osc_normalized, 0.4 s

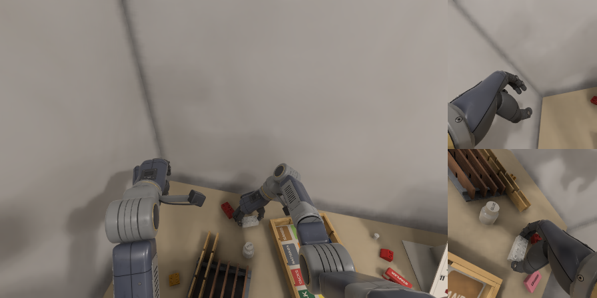R 544 -177 24, 0 0 -100, -2 100 0, 59, tips 14 9 124, 24 82 125, 6 83 125, -10 41 57, -21 40 52. L 520 83 312, 44 0 -90, -90 0 -44, 42, tips 15 -18 124, 24 -75 126, 6 -75 125, -10 -40 66, -21 -39 59. Base. Camera 118 -14 760, 75 -12 -65, -15 -99 0

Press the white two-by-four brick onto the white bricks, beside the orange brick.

[-0.048, 0.147, 0.206, 0.001, -0.001, 0.128, 0.09, 0.000, 0.000, 0.000, 0.000, 0.000, 0.000, 0.000, 0.000, 0.000, 0.002, 0.011, -0.003, 0.000, 0.000, 0.000, 0.000, 0.000, 0.000, 0.000, 0.000, 0.000, 0.13, 0.000, 0.000, 0.000, 0.000, 0.000, 0.000, 0.000, 0.000, 0.000, 0.000, 0.000, 0.000, 0.000, 0.000, 0.000, 0.000, 0.000, 0.000]
